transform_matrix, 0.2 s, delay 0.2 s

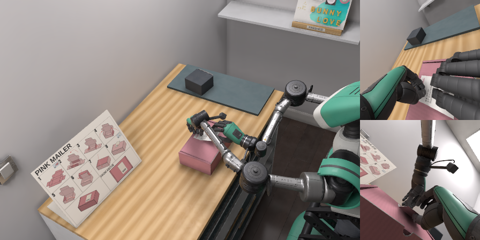R 627 97 977, 86 -13 -49, 50 6 86, 21, tips 17 27 124, 21 63 125, 5 62 125, -12 61 121, -27 64 110. L 701 103 954, 1 -2 -100, -65 76 -2, 0, tips 17 -40 124, 21 -54 125, 4 -55 125, -13 -57 122, -27 -59 109. Base. Camera 81 1121 2173, 42 -59 -69, -85 -51 -8
right matrix: 0.082 0.502 0.861 0.627 0.990 0.055 -0.126 0.097 -0.111 0.863 -0.493 0.977; gripper: 0.021; thumb: 0.017 0.027 0.124; index: 0.021 0.063 0.125; middle: 0.005 0.062 0.125; ring: -0.012 0.061 0.121; little: -0.027 0.064 0.110
left matrix: -0.758 -0.652 0.012 0.701 -0.652 0.758 -0.016 0.103 0.002 -0.020 -1.000 0.954; gripper: 0.000; thumb: 0.017 -0.040 0.124; index: 0.021 -0.054 0.125; middle: 0.004 -0.055 0.125; ring: -0.013 -0.057 0.122; little: -0.027 -0.059 0.109
base: 0.000 0.000 0.000

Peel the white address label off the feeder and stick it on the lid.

right matrix: 0.020 0.507 0.862 0.587 0.997 0.058 -0.057 0.095 -0.079 0.860 -0.504 0.975; gripper: 0.020; thumb: 0.014 0.027 0.124; middle: 0.004 0.063 0.126; ring: -0.013 0.064 0.122; little: -0.027 0.066 0.109
left matrix: -0.758 -0.652 0.012 0.702 -0.652 0.758 -0.013 0.104 -0.001 -0.017 -1.000 0.947; gripper: 0.002; thumb: 0.015 -0.039 0.124; index: 0.021 -0.056 0.125; middle: 0.004 -0.056 0.125; little: -0.027 -0.060 0.109
